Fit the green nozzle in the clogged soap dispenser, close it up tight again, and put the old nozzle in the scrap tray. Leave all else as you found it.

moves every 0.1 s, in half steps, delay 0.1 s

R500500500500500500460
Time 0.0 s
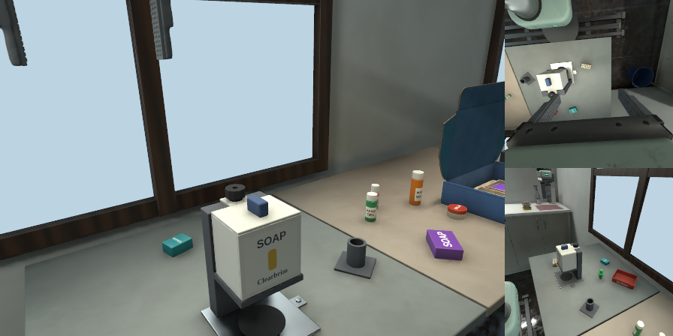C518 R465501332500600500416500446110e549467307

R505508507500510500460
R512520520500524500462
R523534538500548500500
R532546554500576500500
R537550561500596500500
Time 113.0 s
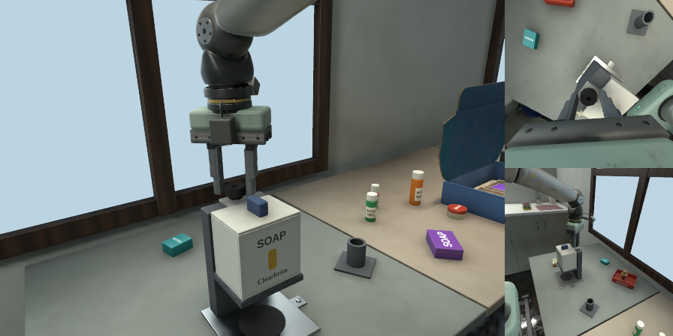C518 R491552375500600500600500495040e556467317

R500500500500430500500
R500500500500466500500
R500500500500482500500
R500500500500486500500
R499500502500486500500
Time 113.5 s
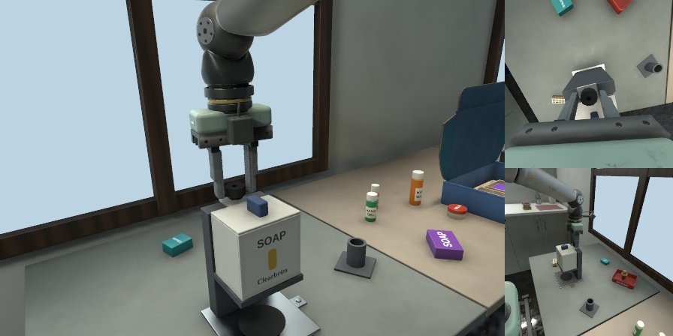C518 R491552375500600500591500542040e556467317

R500500500500486500500
R500500500500486500500
R500500500500486500500
R500500500500486500500
R500500500500486500500
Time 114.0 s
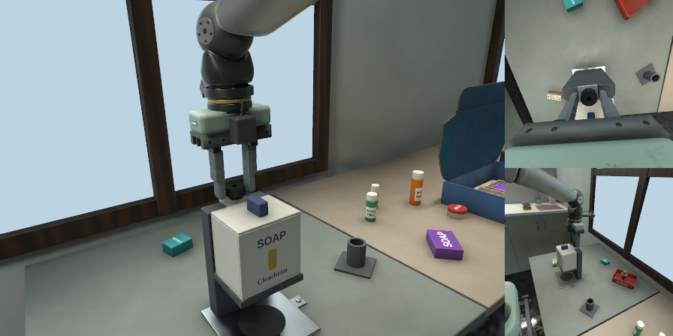C518 R491552375500600500584500554040e556467317

R500500500500486500500
R500500500500486500500
R500500500500484500500
R500504500500484500500e508502511
R500502500500486500500e519502524
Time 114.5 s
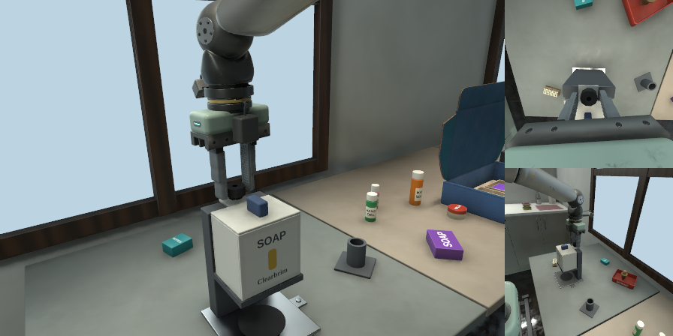C518 R491552375500600500575500566040e557467318

R502498501500490500460e521502525
hold
hold
hold
R500500500500526500500
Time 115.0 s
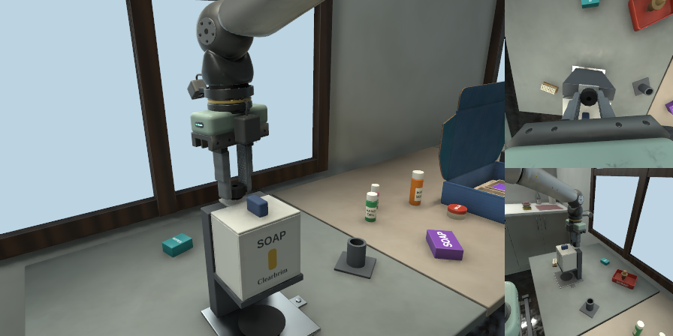C518 R491552375500600500571500571030e560468321

R500500500500572500500
R500500500500606500500
R500500500500616500500
R500500500500616500500
R500500500500616500500
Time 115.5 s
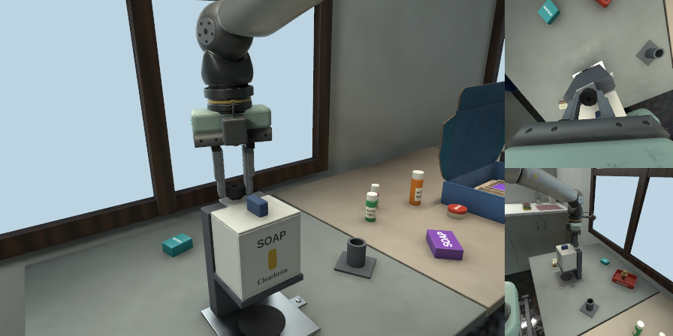C518 R491552375500600500600500498030e558467320

R500500500500618500500
R500500500500618500500
R500500500500616500500
R500500500500616500500
R500500500500616500500
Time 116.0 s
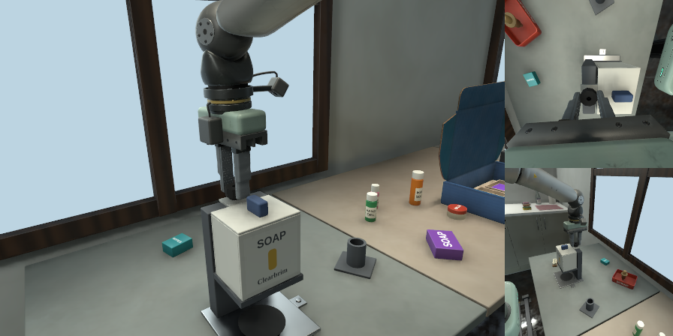C518 R491552375500600500543500410030e557467319

R501500498500616500500
R501500498500616500500
R501500498500616500500
R501500498500618500500
R501500498500618500500
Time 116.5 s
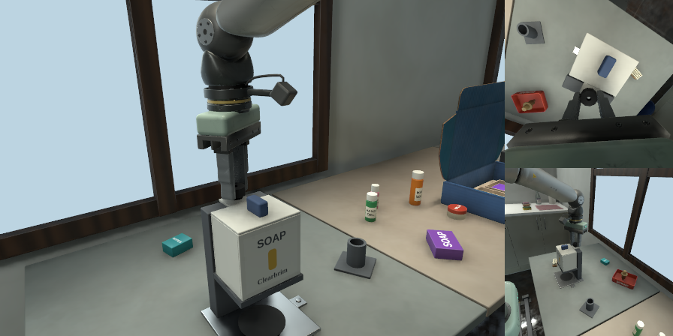C518 R491552375500600500448500415030e556467318

R501500498500616500500
R501500498500616500500
R501500498500616500500
R501500498500616500500
R499500497500616500500
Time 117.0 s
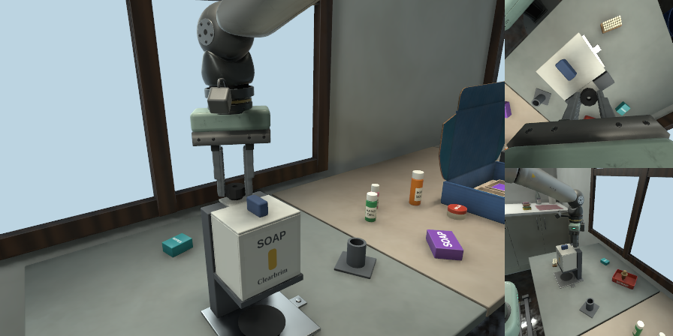C518 R491553375500600500402500520030e555467317

R499500497500616500500
R499500497500618500500
R499500497500618500500
R499500497500616500500
R498500499500616500500
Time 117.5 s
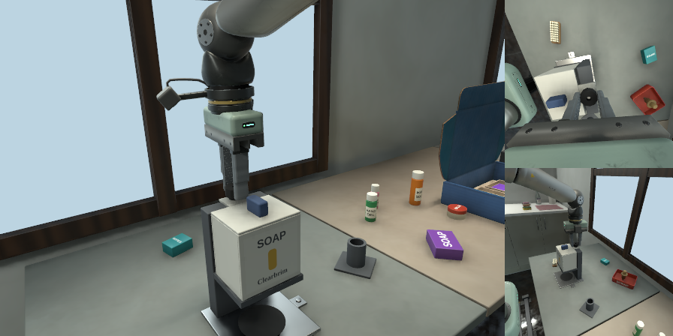C518 R491553375500600500475500597030e554467315

R498500499500592500500
R498500499500552500500
R498500499500526500500
R498500499500516500500
R498500499500514500500
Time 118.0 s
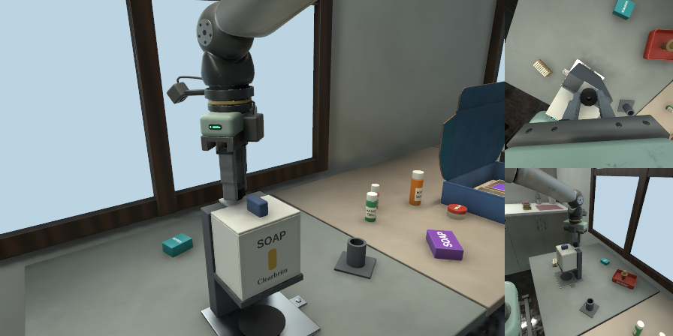C518 R491553375500600500533500595030e554467315

R498500499500514500500
R498500499500514500500
R498500499500514500500
R498500499500514500500
R498500499500514500500
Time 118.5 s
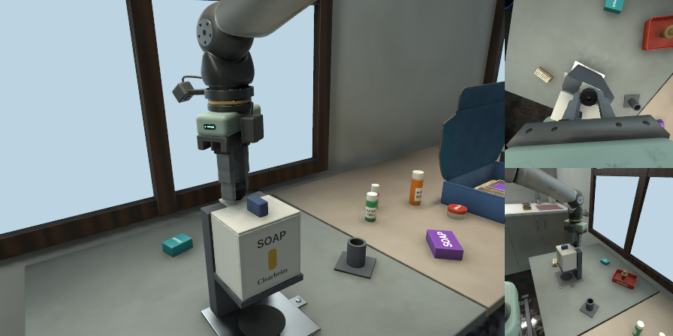C518 R491553375500600500546500589030e554467315

R500500500500514500500
R500500500500514500500
R500500500500514500500
R498500499500514500500e492500493
R500502500500514500500e482502483
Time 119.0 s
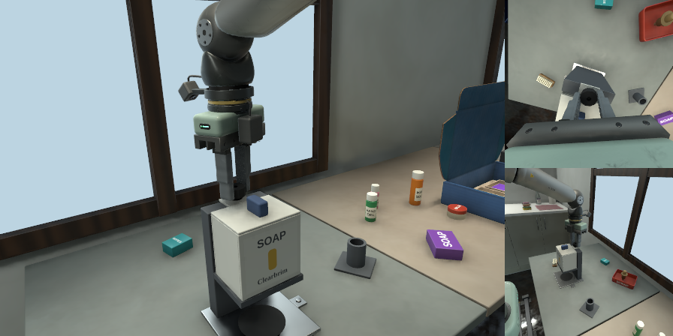C518 R491553375500600500559500581030e553467314

R500502500500514500500e475502475
R500500500
R500500500500502500500
hold
hold
R500500500500500500510
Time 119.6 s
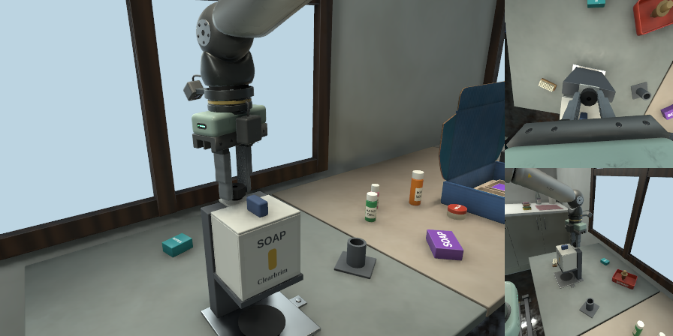C518 R491553375500600500565500576030e550467311

hold
hold
hold
R500500500500482500500
R500500500500436500500
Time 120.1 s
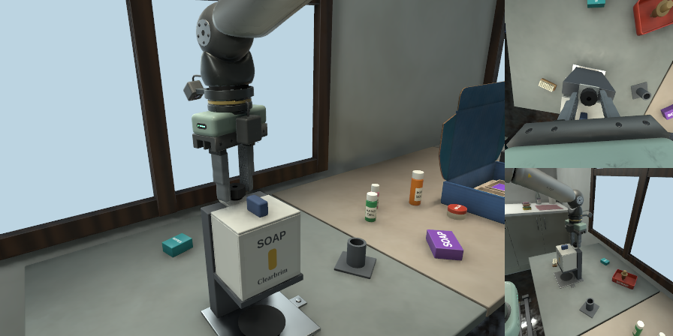C518 R491553375500600500563500577040e550467311

R500500500500400500500
R500500500500386500500
R500500500500384500500
R500500500500384500500
R500500500500382500500
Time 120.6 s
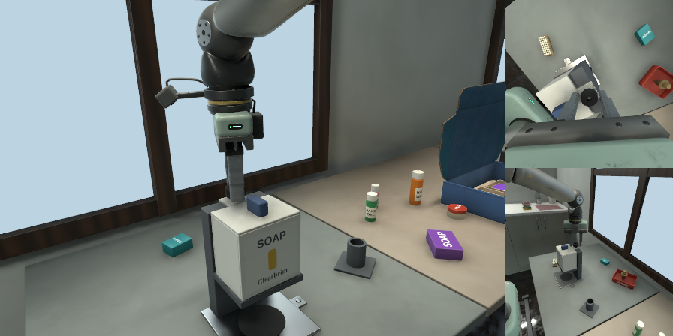C518 R491553375500600500473500596040e551467312

R500500500500382500500
R500500500500384500500
R500500500500384500500
R500500500500384500500
R500500500500384500500
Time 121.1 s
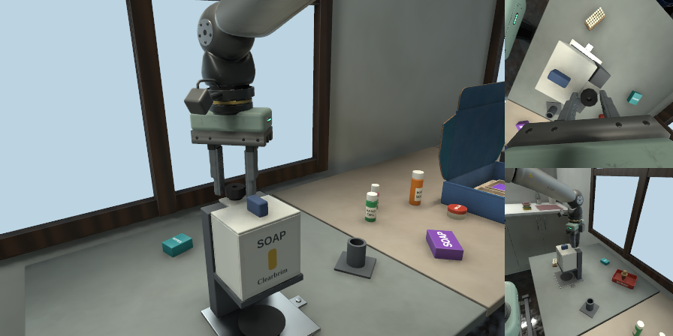C518 R491553375499600500402499519040e553467313

R500498500501382498500
R500498500501384498500
R500500500498384499500
R500500500498384499500
R500500500500384500500
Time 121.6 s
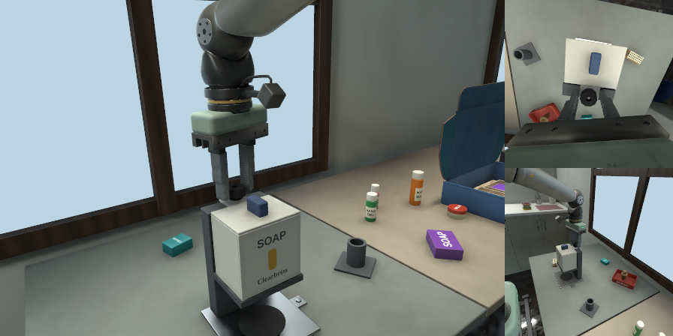C518 R491552375500600500449500414040e553467315

R500500500500384500500e499500497
R500500500500384500500
R498500499500382500500
R502500501500382500500
R500500500500384500500
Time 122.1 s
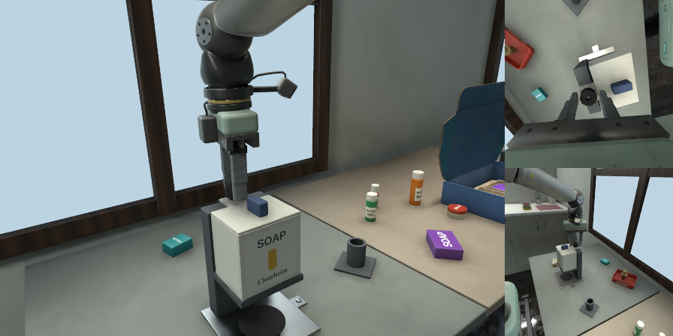C518 R491552375500600500554500416040e554467315

R500500500500384500500
R500500500500384500500
R500500500500384500500
R500500500500382500500
R500500500500400500500
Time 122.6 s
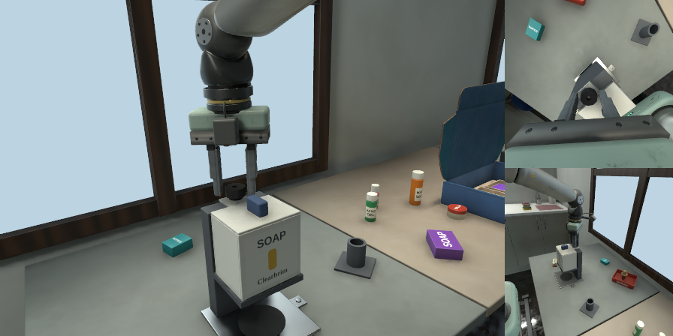C518 R491552375501600500599499511040e555467316

R500500500499440502500
R500500500499472502500
R500500500500484500500
R500500500500486500500
R500500500500486500500
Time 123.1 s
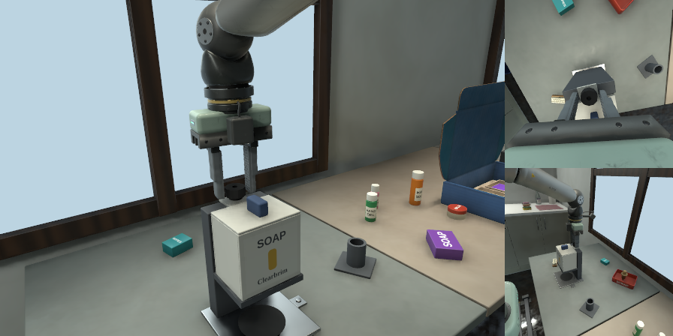C518 R491552375500600500590500544040e555467317

R500500500500486500500
R500500500500486500500
R500500500500486500500
R500500500500484500500
R500500500500484500500
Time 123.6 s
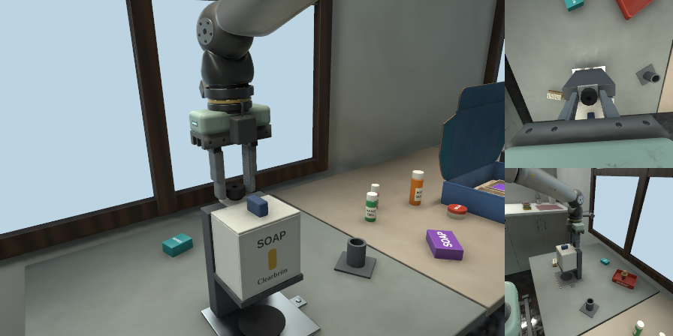C518 R491552375500600500584500555040e556467317

R500500500500486500500
R500500500500486500500
R500500500500486500500
R500502500500486500500e512500516
R500502500500486500460e523502529
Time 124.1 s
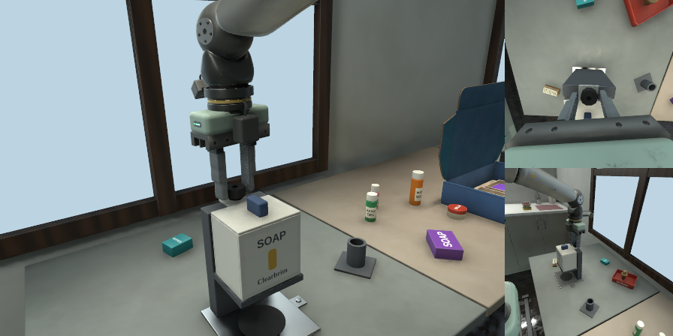C518 R491552374500600500574500567040e557467318

R503498504500490500500e522502523
Re510502510
hold
hold
R500498500500530500500
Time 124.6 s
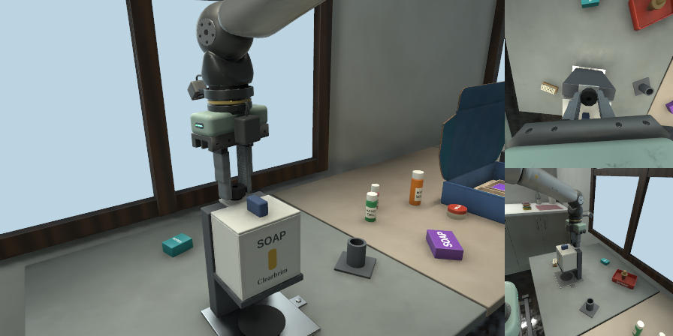C518 R491553375500600500571500570030e559468321

R500498500500578500500
R500498500500608500500
R500498500500616500500
R500498500500616500500
R500498500500616500500
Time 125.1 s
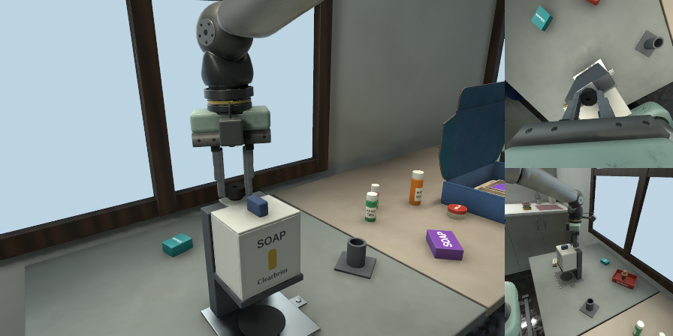C518 R491553375500600500599500485030e558468320

R500498500500616500500
R500498500500616500500
R500498500500618500500
R500498500500616500500
R501498498500616500500
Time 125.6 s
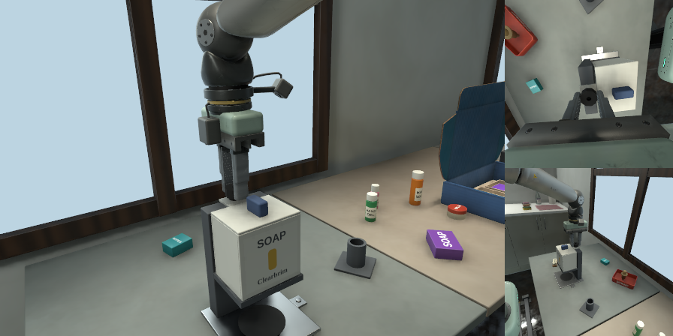C518 R491553375500600500541500409030e557467319

R501498498500618500500
R501498498500618500500
R501498498500616500500
R501498498500616500500
R501498498500616500500
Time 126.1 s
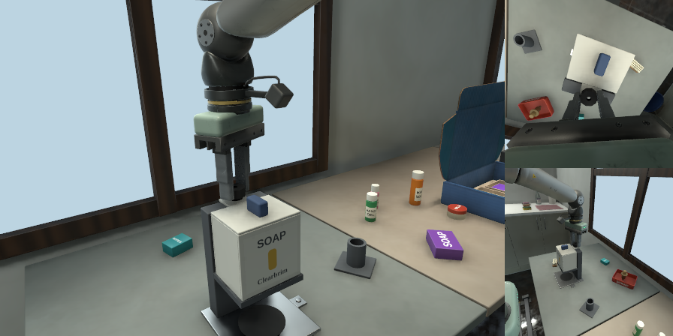C518 R491553375500600500428500431030e556467318

R501498498500616500500
R501498498500616500500
R501498498500616500500
R501498498500616500500
R499498497500616500500
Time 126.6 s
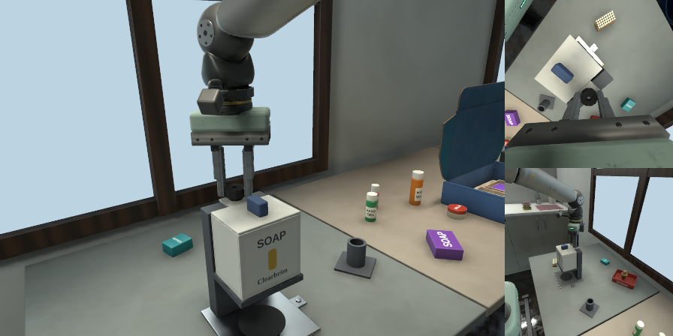C518 R491553375500600500406500533030e555467316

R499498497500618500500
R499498497500618500500
R499498497500616500500
R499498497500616500500
R498498499500616500500
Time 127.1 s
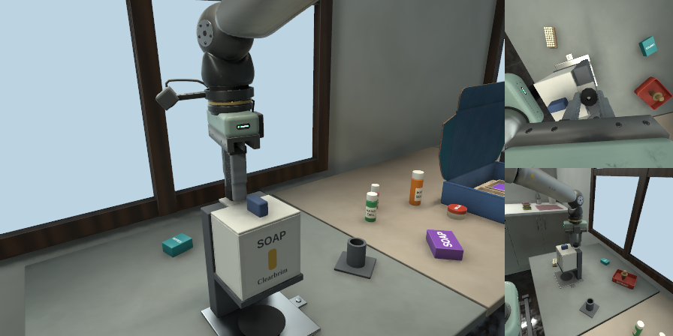C518 R491553375500600500476500597030e554467316

R498498499500590500500
R498498499500548500500
R498498499500522500500
R498498499500514500500
R498498499500514500500
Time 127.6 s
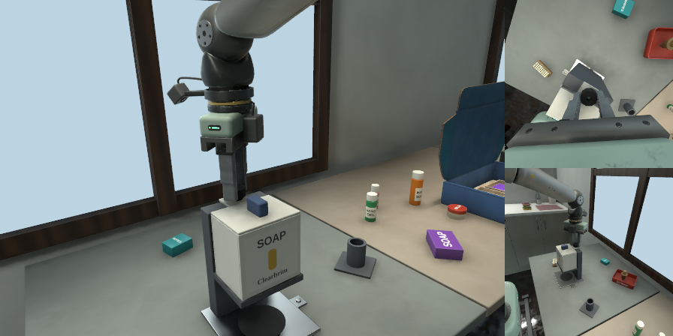C518 R491553375500600500535500594030e554467315

R498498499500514500500
R498498499500514500500
R498498499500514500500
R498498499500514500500
R500498500500514500500
